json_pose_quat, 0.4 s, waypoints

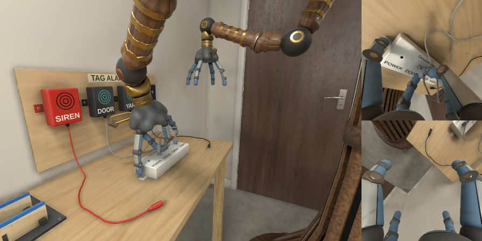R 585 43 291, 1 3 -100, 95 30 2, 195, tips 0 -110 179, 109 0 179, 0 109 179, -109 0 179. L 425 458 73, 14 -35 -92, 93 36 0, 9, tips 0 14 179, 116 0 177, 0 -15 179, -116 0 176. Base. Camera -78 767 302, 75 -62 -23, -64 -77 -1
{"right": {"position": [0.585, 0.043, 0.291], "rotation": [0.003, -0.591, -0.806, -0.015], "gripper": 0.195, "thumb": [0.000, -0.110, 0.179], "index": [0.109, 0.000, 0.179], "middle": [0.000, 0.109, 0.179], "ring": [-0.109, 0.000, 0.179]}, "left": {"position": [0.425, 0.458, 0.073], "rotation": [0.161, 0.553, 0.810, -0.109], "gripper": 0.009, "thumb": [0.000, 0.014, 0.179], "index": [0.116, 0.000, 0.177], "middle": [0.000, -0.015, 0.179], "ring": [-0.116, 0.000, 0.176]}, "base": [0.000, 0.000, 0.000]}

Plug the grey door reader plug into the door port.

{"right": {"position": [0.584, 0.043, 0.292]}, "left": {"position": [0.424, 0.459, 0.070], "rotation": [0.160, 0.553, 0.810, -0.109], "gripper": 0.000, "thumb": [0.000, 0.002, 0.172], "index": [0.116, 0.000, 0.178], "middle": [0.000, 0.003, 0.169], "ring": [-0.115, 0.000, 0.177]}, "base": [-0.001, 0.001, 0.000]}
